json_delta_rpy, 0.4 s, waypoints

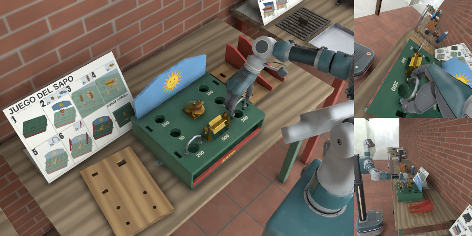R 462 -373 151, -1 -1 -100, 22 98 -1, 61, tips 15 7 124, 24 89 125, 6 77 125, -10 43 56, -22 42 51. Base. Camera 36 442 1152, 42 -48 -77, -76 -65 -1

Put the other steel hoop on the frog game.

{"arm": {"position": {"x": 0.1, "y": 0.1, "z": -5.8}, "rotation": {"roll": 0.0, "pitch": -0.1, "yaw": 0.0}, "grip": 0.48, "thumb": {"thumb_x": 0.6, "thumb_y": 10.0, "thumb_z": 0.0}, "index": {"index_x": -1.3, "index_y": -10.1, "index_z": 0.0}, "middle": {"middle_x": 0.0, "middle_y": -0.1, "middle_z": 0.0}, "ring": {"ring_x": -0.1, "ring_y": 0.2, "ring_z": -0.1}, "little": {"little_x": 0.4, "little_y": 0.0, "little_z": -0.1}}}
